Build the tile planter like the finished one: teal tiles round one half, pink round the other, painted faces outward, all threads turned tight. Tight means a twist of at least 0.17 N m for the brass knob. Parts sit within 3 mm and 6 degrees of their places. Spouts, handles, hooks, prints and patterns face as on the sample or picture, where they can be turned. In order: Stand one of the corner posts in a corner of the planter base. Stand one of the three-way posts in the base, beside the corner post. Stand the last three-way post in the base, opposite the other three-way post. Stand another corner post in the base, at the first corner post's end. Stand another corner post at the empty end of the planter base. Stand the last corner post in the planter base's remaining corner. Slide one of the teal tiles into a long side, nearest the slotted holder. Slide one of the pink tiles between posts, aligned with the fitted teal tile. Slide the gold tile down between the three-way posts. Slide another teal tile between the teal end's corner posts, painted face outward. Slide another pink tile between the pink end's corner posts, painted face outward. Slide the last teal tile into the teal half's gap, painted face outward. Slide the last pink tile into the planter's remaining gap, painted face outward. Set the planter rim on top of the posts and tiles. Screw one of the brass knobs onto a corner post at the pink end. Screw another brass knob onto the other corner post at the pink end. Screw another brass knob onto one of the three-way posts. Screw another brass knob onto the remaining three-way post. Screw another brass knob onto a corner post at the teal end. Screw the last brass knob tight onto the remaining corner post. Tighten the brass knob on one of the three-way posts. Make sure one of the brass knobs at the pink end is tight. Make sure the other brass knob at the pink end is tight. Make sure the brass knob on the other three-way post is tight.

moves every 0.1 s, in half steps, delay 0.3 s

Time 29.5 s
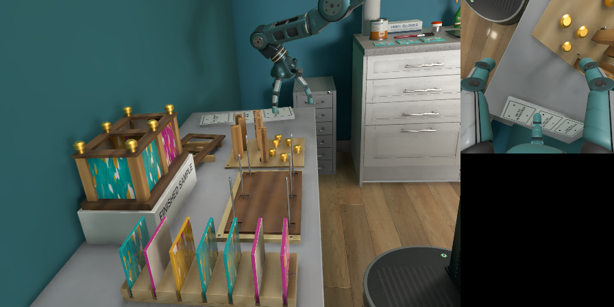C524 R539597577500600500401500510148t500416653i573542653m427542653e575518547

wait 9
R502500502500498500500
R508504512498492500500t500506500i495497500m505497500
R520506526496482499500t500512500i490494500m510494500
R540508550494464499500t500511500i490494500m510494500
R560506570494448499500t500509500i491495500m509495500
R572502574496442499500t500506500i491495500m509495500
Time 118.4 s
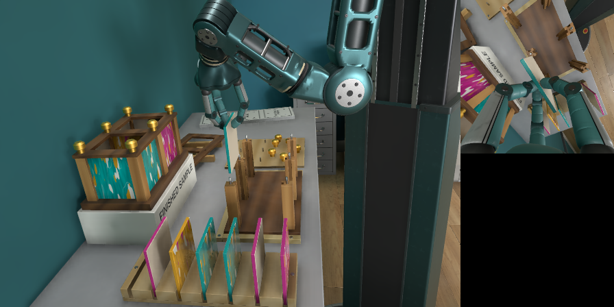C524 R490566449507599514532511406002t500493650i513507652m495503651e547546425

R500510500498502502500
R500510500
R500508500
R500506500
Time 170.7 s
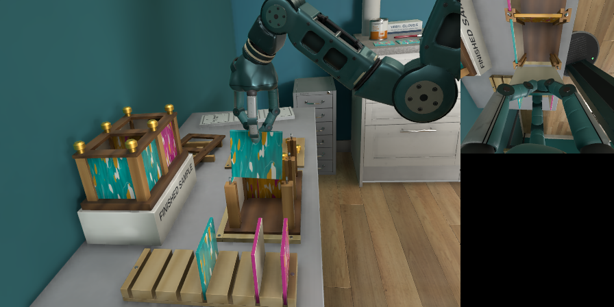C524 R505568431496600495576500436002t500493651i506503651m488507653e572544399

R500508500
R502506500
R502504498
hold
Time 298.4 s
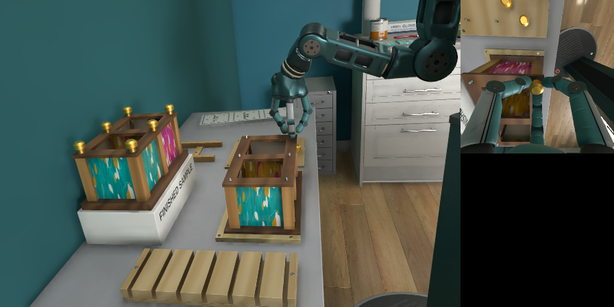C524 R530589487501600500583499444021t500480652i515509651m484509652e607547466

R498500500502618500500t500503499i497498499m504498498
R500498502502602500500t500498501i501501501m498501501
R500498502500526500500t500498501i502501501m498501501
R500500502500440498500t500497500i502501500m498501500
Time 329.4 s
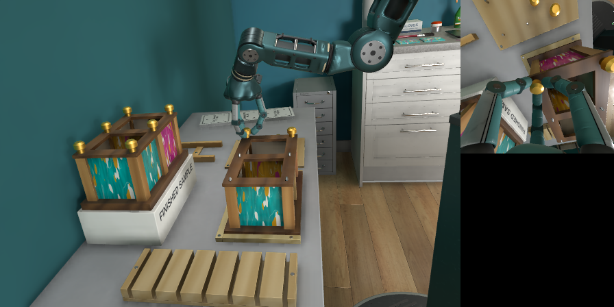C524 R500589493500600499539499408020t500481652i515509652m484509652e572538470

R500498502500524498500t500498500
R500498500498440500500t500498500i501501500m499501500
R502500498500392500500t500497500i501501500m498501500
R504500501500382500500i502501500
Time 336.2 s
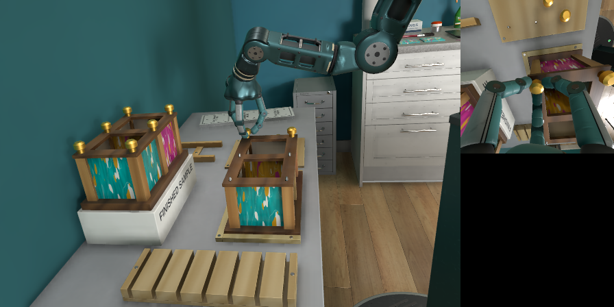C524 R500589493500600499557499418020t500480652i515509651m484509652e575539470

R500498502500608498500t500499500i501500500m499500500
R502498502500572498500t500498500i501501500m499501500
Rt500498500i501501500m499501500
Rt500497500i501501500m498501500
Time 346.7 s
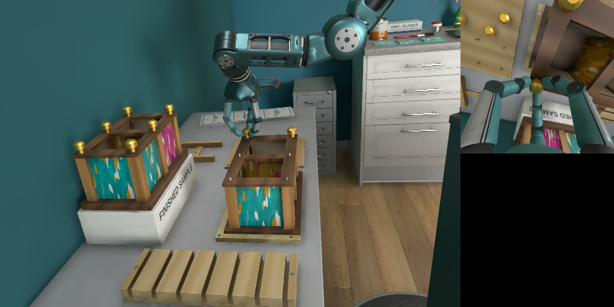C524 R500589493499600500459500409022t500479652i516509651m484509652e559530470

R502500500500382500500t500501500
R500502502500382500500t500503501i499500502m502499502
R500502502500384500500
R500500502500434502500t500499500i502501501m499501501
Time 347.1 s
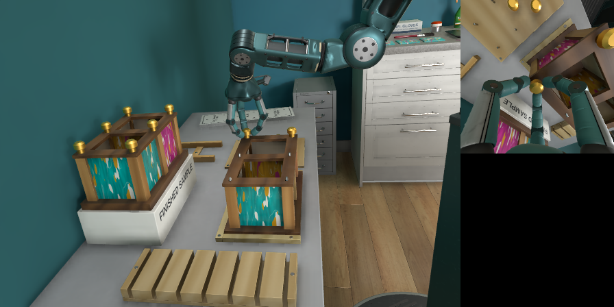C524 R501589493500600499529499404025t500477652i517510651m483510651e571537469

R502498500500522502500t500507496i491495495m509495495
R502500500500588500500t500514493i483490489m517490489
R498500500502614500500i483490490m518490489
R498498500502618500500t500515493m517490489
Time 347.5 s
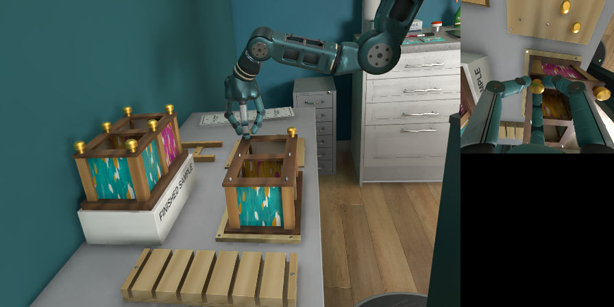C524 R500589493500600500584499446024t500479653i517510653m483510653e579541471

R500498500500618500500i484490490m518490489
R500498502500618500500t500508497i491495496m509495495
R500498502500616498500t500499500i500500501m500500501
R502498502500592498500i501500500m499500500
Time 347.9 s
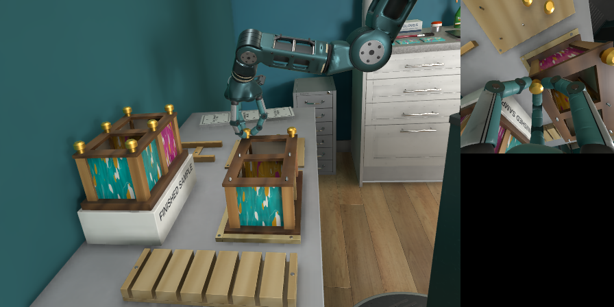C524 R501589493500600500530500404019t500480651i514508650m485509651e571538469

R502498502500548500500t500498500i501501500m499501500
R502500502500514500500i501501499
Rm500500499
hold
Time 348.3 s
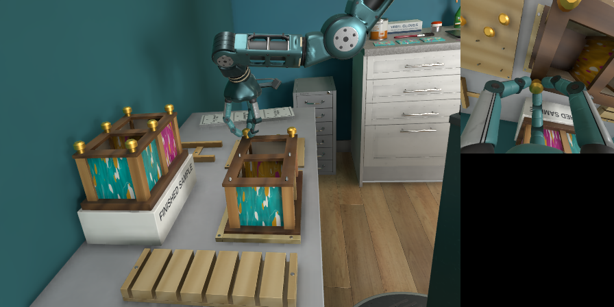C524 R500589493500600500454500411022t500479652i516509651m483510652e558529471

R500500500498474500500
R498500498498430500500t500501500
R500502498500398500500
R502500500500384500500
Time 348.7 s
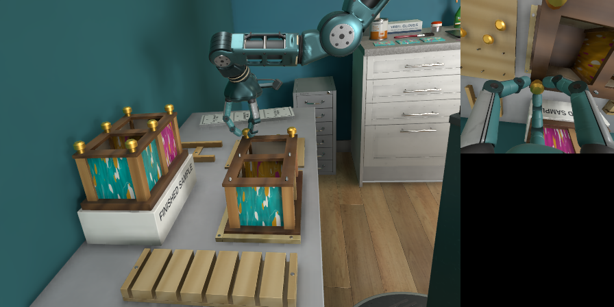C524 R501589493500600500448500414025t500478652i517510651m482511652e557528471

R502500500500382502500
R502500500500382502500
R502500502500384500500t500498501i499500502m502499501
R500500502500384500500
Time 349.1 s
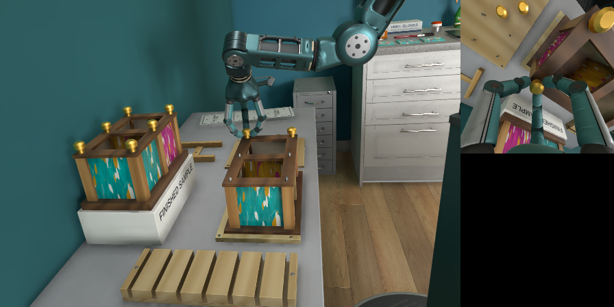C524 R500589493501600499508499400025t500478652i517510651m482510651e567535470

R500500502502432502500i499499501
R502500502502522502500t500509497i491495496m509495496
R502502500500588500500t500517493i482489489m519489489
R498500500500614500500t500520490i478487485m523487484
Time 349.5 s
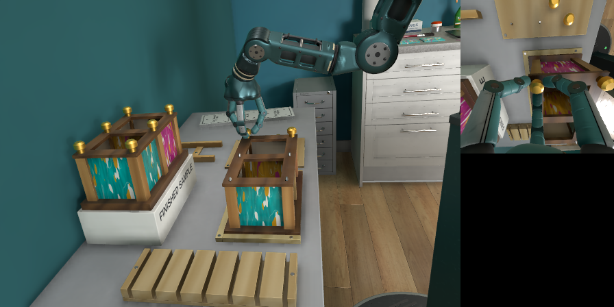C524 R500589493501600499579498439025t500477652i517510652m483510652e578540471

R498500500500618500500t500516492i481489488m521488487
R498498502500618500500t500514493i483491490m518490489
R500498502500618500500t500507497i491495495m509495495
R500498502500618498500t500500501i499500500m500500501
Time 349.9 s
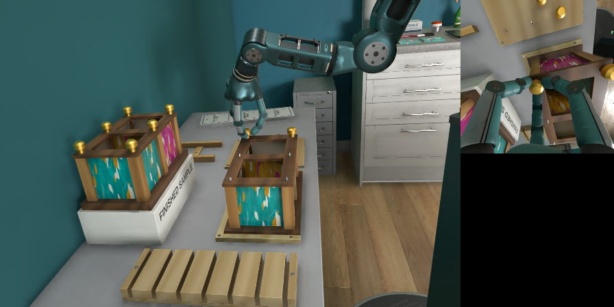C524 R501589493500600499549499413019t500481651i514508651m485509651e574539470

R500498502500568498500t500499500i501500500m499500500
R500500502500478498500t500498500i501501500m499501500
R502500500500410500500t500498499i501500499m499501499
R502500500500386500500
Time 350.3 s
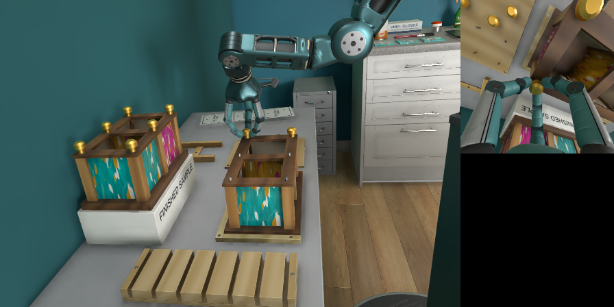C524 R500589493499600499467499405021t500480652i515509651m484509652e561531470

R502500500500384500500
R502500500500382500500
R500500502500382500500t500502501i499499501m502499501
R500500502500382500500
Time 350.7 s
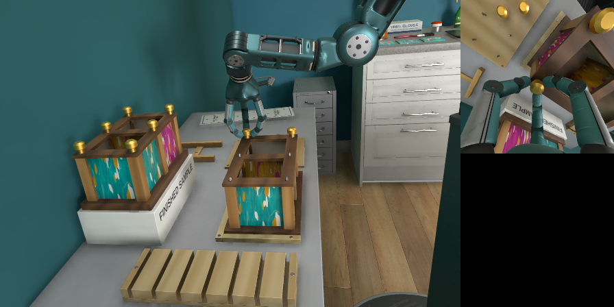C524 R500589493500600500508500400025t500478651i517510651m482510651e567535469

R500500502500432502500t500503501
R502500502500522502500t500501500i498499499m503498499
R502500500500590500500t500507496i490494494m511494494
R500500500502614500500t500510495i486492493m515491492
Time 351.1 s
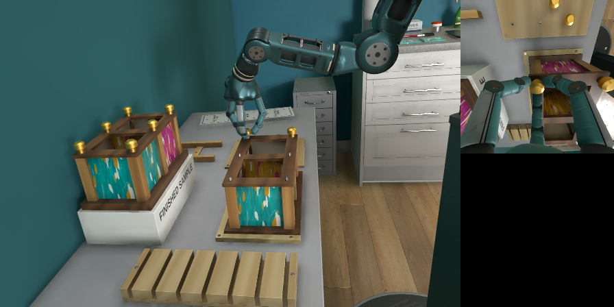C524 R500589493501600500579499439024t500479652i517510652m483510652e578540471

R498500500502618500500t500511495i488493494m514492492
R498498502500618500500t500512495i487492493m516491491
R498498502500618500500t500506498i493496497m508495496
R500498502500618498500t500499500i500500499m499500500
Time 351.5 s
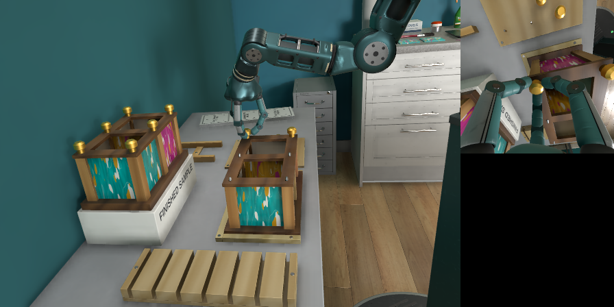C524 R501589493500600499549499413020t500480651i515508651m484509652e574539470

R500498502500568498500i501500500
R500500502500480498500t500498500i501501500m499501500
R502500500498412500500t500498500i501501500m498501500
R504500501500386500500i500500499
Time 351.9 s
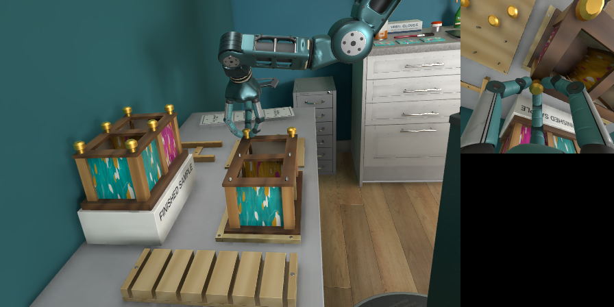C524 R500589493499600500468499405021t500480652i515509651m484509652e561531470

R504498501500382500500
R500500500500382500500
R500500502500382500500t500503501i499500502m503498501
R500502502500384502500m503498500
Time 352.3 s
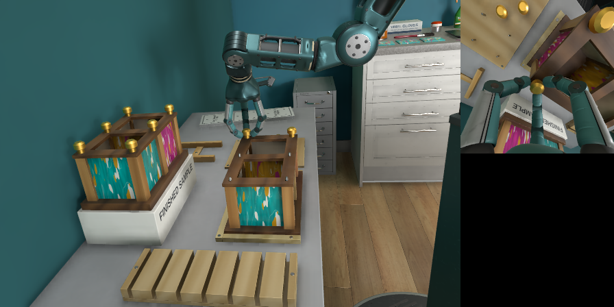C524 R500589493500600499507499400026t500478652i517510651m482511652e567535470

R500500502t500504500
R502500500500522500500t500503499i497498499m504498498
R502500500500590500500t500507497i491495495m510494495
R500500500502614500500t500508496i490494494m512493494
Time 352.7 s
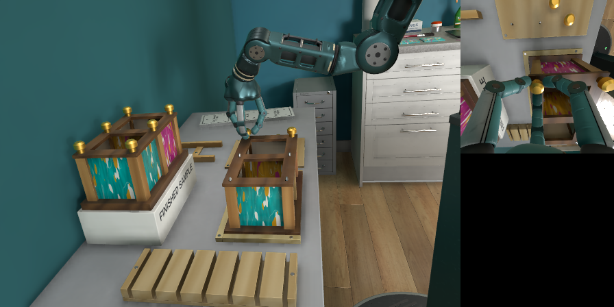C524 R500589493501600499579499439024t500479653i517510652m483510653e578541471

R500500500502616500500t500510496m512493494
R500498500500618500500t500509496i491495496
R500498502500618500500t500504498i496497498m506497497
R500498502500618498500t500499500i500500501m499500500
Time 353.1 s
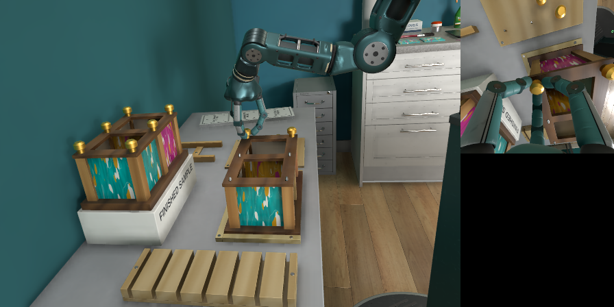C524 R500589493500600499549499413020t500481652i515509651m484509652e574539470

R500498502500592498500i501500500
R502498502500548498500t500498500i501501500m499501500
R502500500500514500500t500498500i501501499m498501500
Rt500497500i502501499m498501500
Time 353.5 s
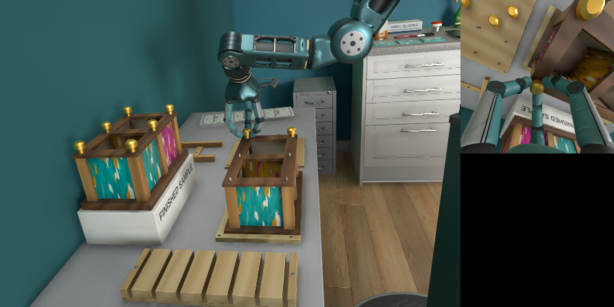C524 R500589493500600500468499405021t500480652i516509652m484509652e561531470

R500500500i502501499
R498500500498474500500m499501500
R498500500498430500500t500499500i502501501m498501500
R500500498500396500500
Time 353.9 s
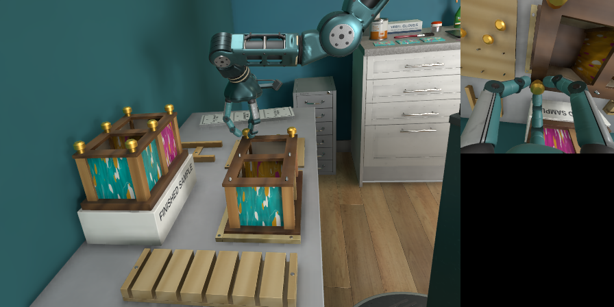C524 R501589493500600500448500415026t500478652i518510652m481511652e557528471

R502500498500384500500
R504500501500384500500i501501500
R502500502500384502500
R502500502500384502500t500505500i496498500m504497500
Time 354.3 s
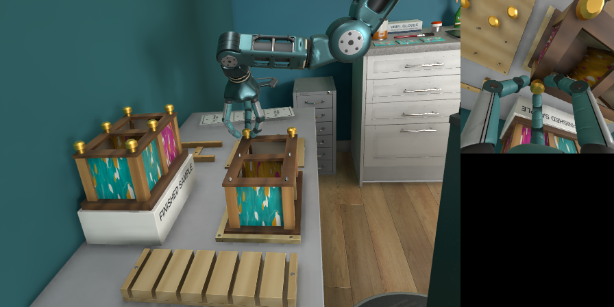C524 R500589493500600499487499401031t500476652i520512652m480512652e564533470

R500500500500384502500i497498500
R500500502502432502500i497498500m505497500
R500500502502520500500t500501499m502499499
R502500498500588500500t500505497i494497497m507496496
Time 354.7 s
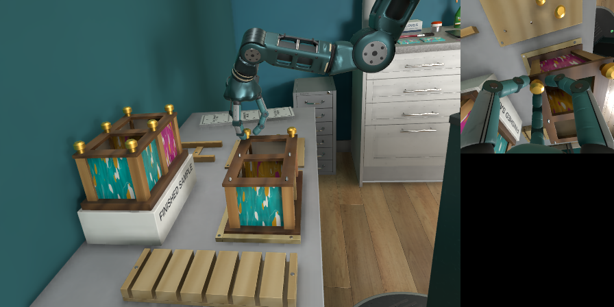C524 R500589493501600499565499424030t500477652i520512652m480512653e576540470

R500500498500616500500t500508496i490494495m511494494
R500500500500618500500t500511496i488493494m512493494
R500498502500618500500t500514494i486492492m516491491
R500498502500618500500t500507497i493496496m508495496
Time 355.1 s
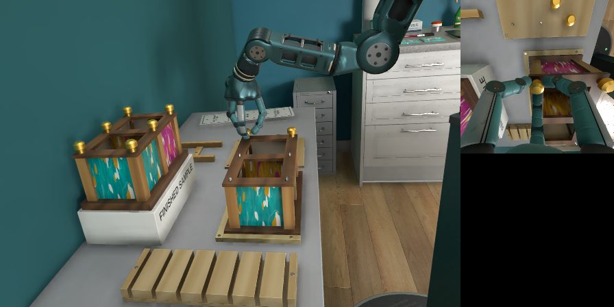C524 R501589493500600499566499425023t500480652i517510652m483510652e577540470

R500498502500618498500t500499500i501500500m499500500
R500498502500566498500t500498500i501501500
R500498502500480498500t500498500i502501500m498501500
R502500500500410500500t500497500i501501500
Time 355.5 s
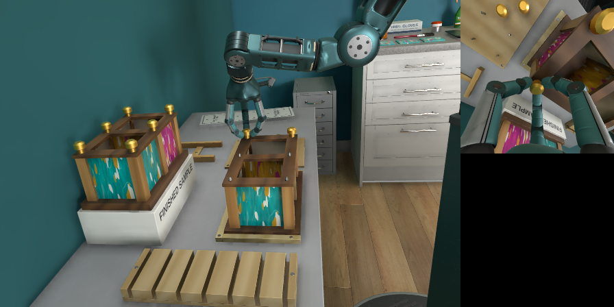C524 R500589493499600499488499401020t500481652i515509651m484509651e564534470

R502500498500386500500t500498500
R502498498500382502500t500499500
R502500500500384502500m498501500
R502502502500384500500t500503501i498499501m503498501
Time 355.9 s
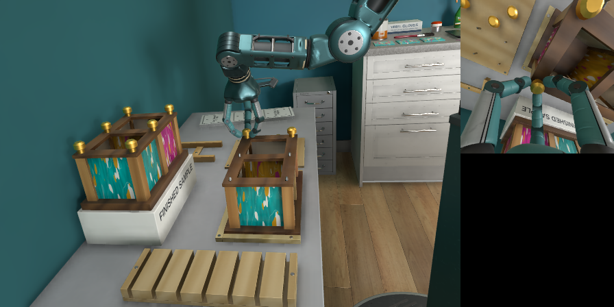C524 R500589493500600499487499401025t500478652i518510651m482510652e564533470

R500502502500382500500m503498501
R500498502502432502500t500504501i497499501
R502498502502522502500t500500499i499499500m505497500
R502500500500590500500t500505498i495497498m507496497
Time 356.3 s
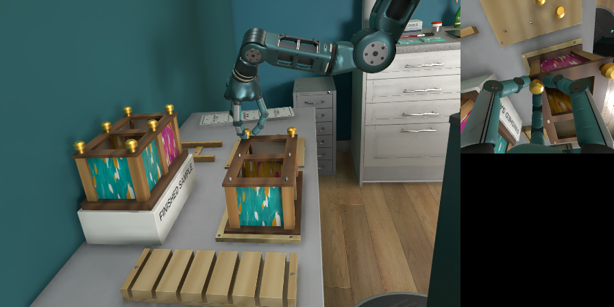C524 R501589493501600499565499424026t500478652i518510652m481511652e576540470

R500500500500614500500t500512495i487493493m515491492
R498500502500618500500t500519491i480488487m522487485
R498500502500618500500t500523488i475486483m527484480
R500498502500618500500t500523487i475485482m528484479
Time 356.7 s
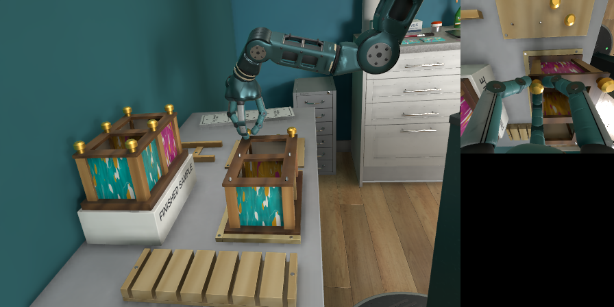C524 R501589493500600499566499424022t500479652i516509652m484509654e577540470

R500498502500616498500m527484480
R500498502500594498500
R502496502500550498500
hold
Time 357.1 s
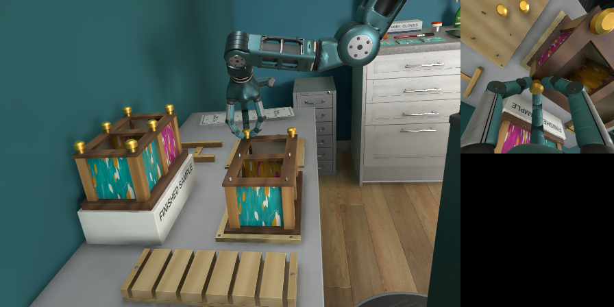C524 R500589493499600499488499401018t500481652i514508651m485509652e565534470

hold
R502498500500500500500
hold
hold
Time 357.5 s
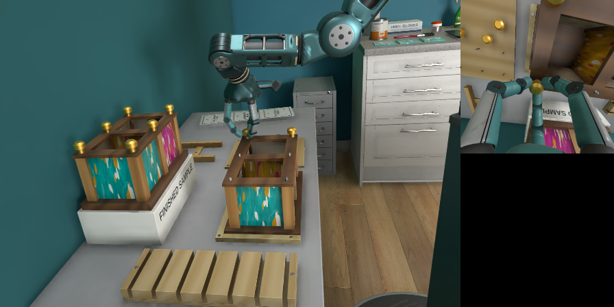C524 R500589493500600500448500415018t500481652i514508651m485509652e557528471

hold
R502498502498496500500t500519490i479487486m524486484
R502498502498486502500t500508496i491494495m511494494
R502498502498450502500t500499500i500500501m499500500
R502498502500412500500t500499500i501500500
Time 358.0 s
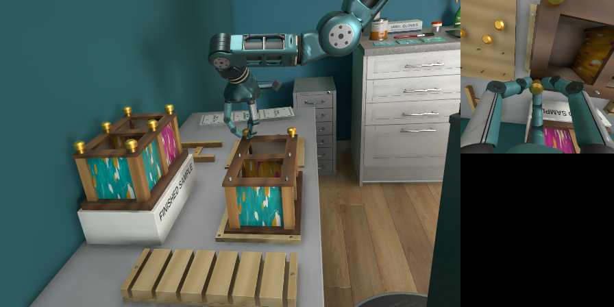C524 R500589493500600501448501415018t500481652i514508651m485509652e557528471

R502498502500390500500t500499500i501501500m499501500
R502500502500384500500t500498500i501501499m499501500
R502500502500382500500t500497500i502501499m498501499
R500500500500382500500t500502500i501501500m501499499
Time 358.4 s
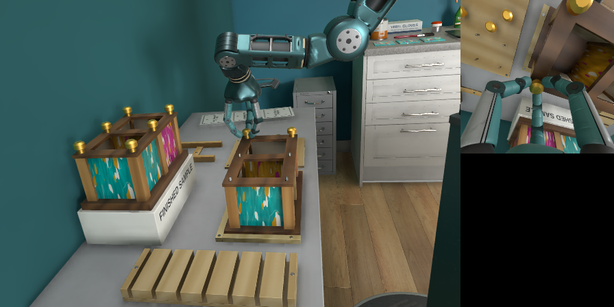C524 R500589493500600500477500403022t500479652i516509652m483510653e562532470

R500500500500382502500t500504500i502501501m501499500
R500500500500398502500i502501501m500500501
R500500500500474502500t500501500i500500501m501500500
R500502500500560500500t500508496i489494495m512493494
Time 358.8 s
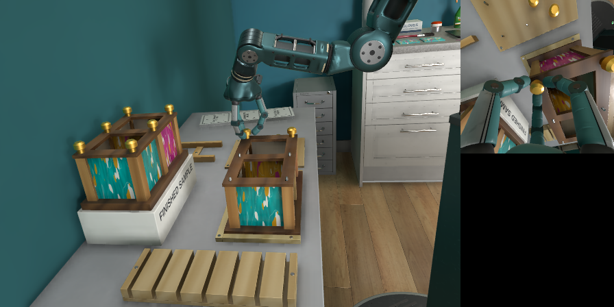C524 R501589493501600500556499417026t500478652i518510651m482511652e575539470

R500500498500606500500t500516492i479488488m522487487
R500500500500618500500t500521488i475486483m526485482
R500498500500618500500t500522488i476486484m526485482
R500498500500618500500t500516492i483490490m519489488
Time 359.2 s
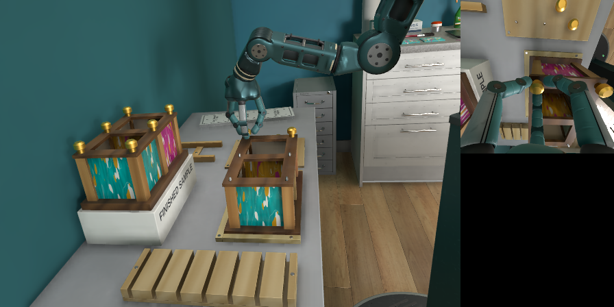C524 R500589493501600500573499432022t500481652i517510652m483510652e577540471

R500498500500618500500t500514493i485491491m518489489
R500498500502610500500m518489489
R502498502502570498500m518489489
R502496502500528498500t500517491i482489489m520488487
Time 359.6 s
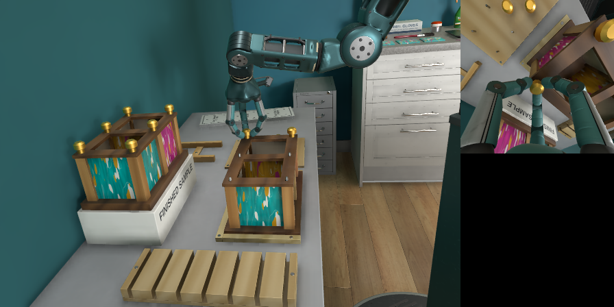C524 R500589493500600499499499400019t500482651i515509651m485509651e566535470

Rt500519490i479487487m523486485
Rt500521488i477486484m525485482
Rt500516492i482489489m520488488
R502498500500498500500t500505498i494496497m507496497
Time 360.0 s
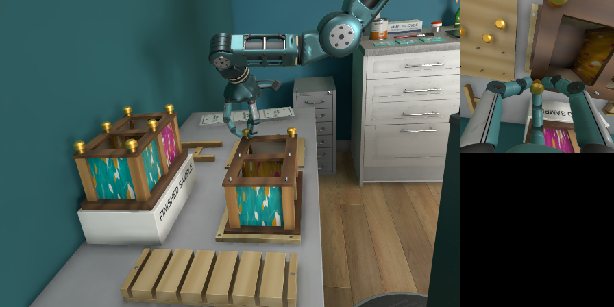C524 R500589493500600500449500414019t500482651i515509651m485509651e557528471

R502498500500490500500t500499500i501500500m499500500
R502498500500454502500t500499500m499501500
R502498500500414502500t500498500i501501500m499501500
R502500500500392500500t500498500i501501500m498501500
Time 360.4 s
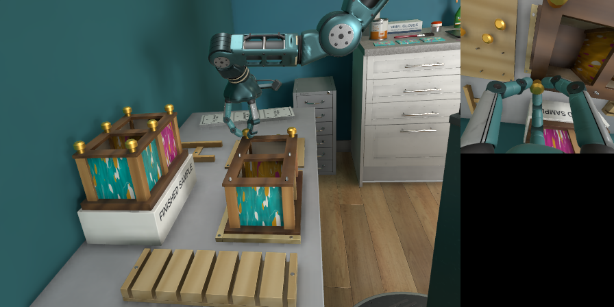C524 R500589493500600500450500414019t500482652i515509651m484509652e557528471

R500500500500386500500
R500500500500384500500
R502500500500382500500t500502500i500500501m502499500
R502500500500384500500t500504500i498499501m504498500
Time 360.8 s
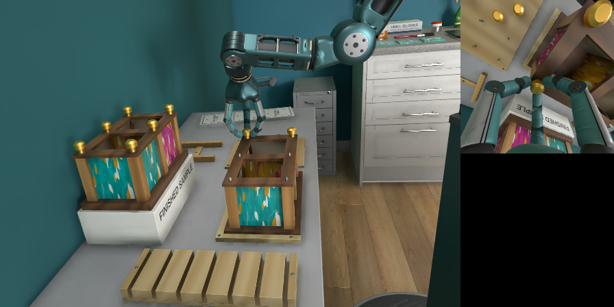C524 R500589493500600499498499400025t500479652i517510651m482510652e566534470

R500500502500400502500
R500500502502476502500t500499500i496498500m504498500
R502500500500560500500t500503499i495497498m505497498
R500500498500606500500t500512494i485491491m517490490
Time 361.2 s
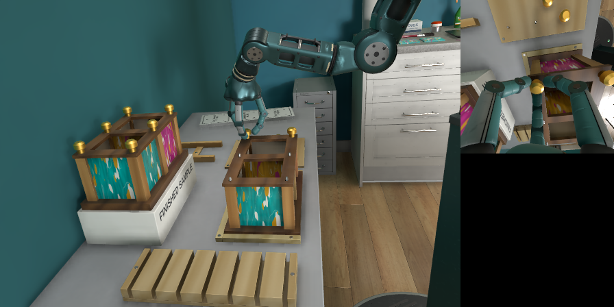C524 R500589493501600499573499431024t500479652i518510652m483510652e577540471

R498502500500616500500t500522489i476486484m525485483
R498500502502618500500t500518491i481489488m521488487
R500498502502620500500t500519491i480488488m521488487
R500498502500620500500t500521489i478487485m523486484
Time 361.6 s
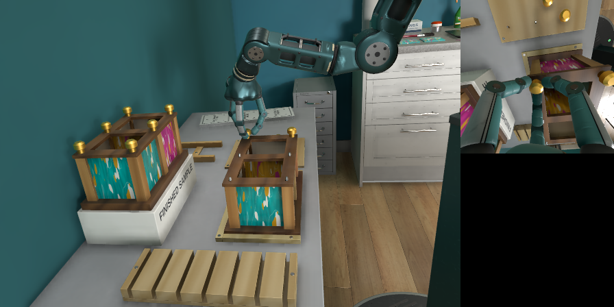C524 R501589493500600499558499418020t500480652i515509652m484509652e575539470

R500498502500610498500t500523488i475485483m526485482
R501498504500572498500
hold
R502498502500508500500
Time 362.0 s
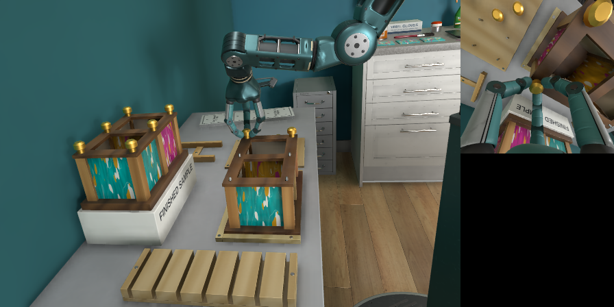C524 R500589493499600500478499402019t500481652i514508651m485509652e563533470

hold
hold
R502498500498500500500t500517491i480488487m520488487
R502498500500498500500t500506498i493496497m507496497
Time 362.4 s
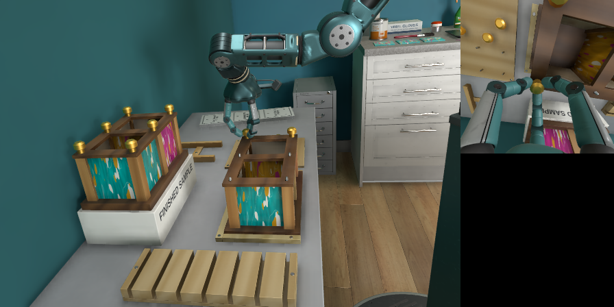C524 R500589493500600500450500414018t500482652i515509651m485509652e557528471

R502498500500496500500t500499500i500500501m499500500
R502498500500494500500t500499500i501500500
R502500500500488500500t500498500i501501500m499501500
R500498500500484500500t500498499i501501499m499501499
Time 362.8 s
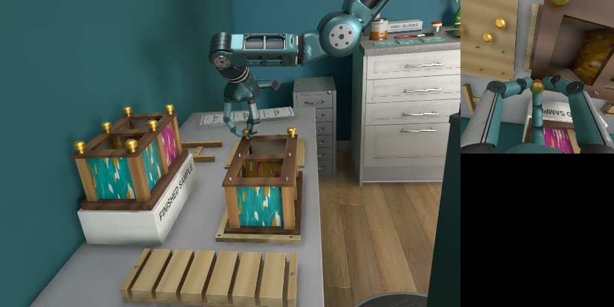C524 R500589493500600500451500413019t500482652i516509652m485509652e557528471

R500488500500488500500t500495500i505503500m496503500
R502474502500492502500m495503500
R507460518500482502500
R516460537497468504500t500497500i503502500
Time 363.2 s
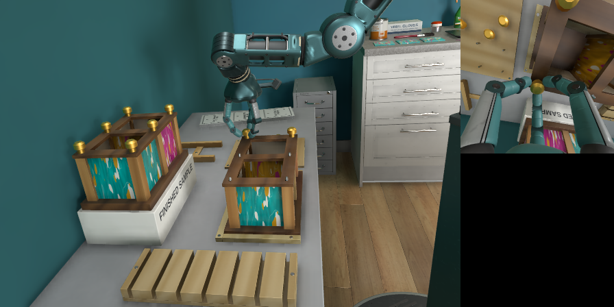C524 R500589493500600500458500409025t500479652i517510652m482510652e558530471

R525488562497448504500t500496500i504502500m497502500
R539526578498432502500
R545556585498424500500
R548572584500424498500
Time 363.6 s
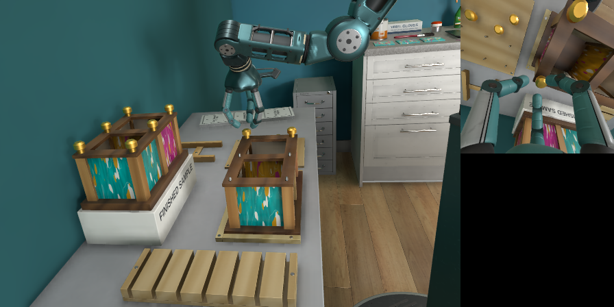C524 R501582497499600499471499404035t500475652i522513652m477513652e562532472

R547584578502424498500
R546590571504424501500
R542588558504430501500
R534578547504442503500
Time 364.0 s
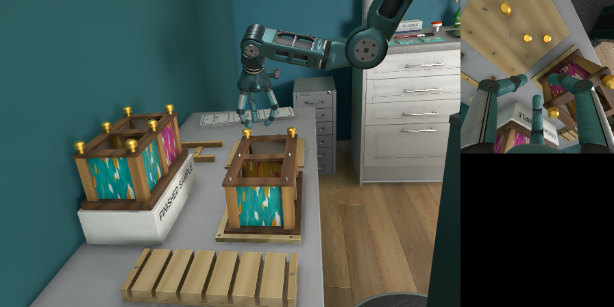C524 R510591513500600497521497402041t500471652i525515652m475514652e576539477

R519558528504464503500
R508536512502484502500
R502516500
hold
